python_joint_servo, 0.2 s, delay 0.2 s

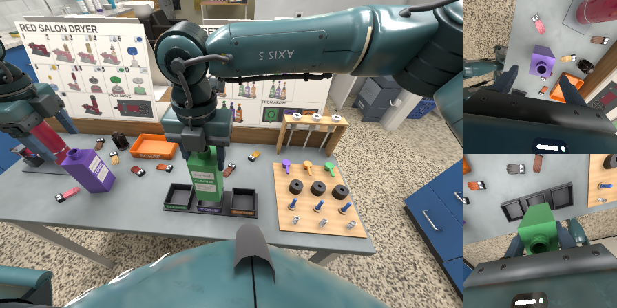R joints 109 1 -93 95 -72 86 -85, 349 83 185, 0 -2 -100, -3 -100 2, 56. L joints 97 83 -83 104 -86 103 -58, 386 442 184, 0 0 -100, 99 16 0, 84. Torso joints 346. Base. Head 5 46. Camera 110 7 467, 69 6 -72, 9 -100 0
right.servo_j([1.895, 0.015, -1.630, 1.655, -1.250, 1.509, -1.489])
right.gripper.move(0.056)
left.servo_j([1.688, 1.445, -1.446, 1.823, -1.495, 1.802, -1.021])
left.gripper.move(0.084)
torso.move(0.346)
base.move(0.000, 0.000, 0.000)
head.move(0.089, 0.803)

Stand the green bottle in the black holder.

right.servo_j([1.863, -0.255, -1.660, 1.335, -1.265, 1.495, -1.568])
right.gripper.move(0.045)
left.servo_j([1.688, 1.445, -1.446, 1.825, -1.495, 1.801, -1.021])
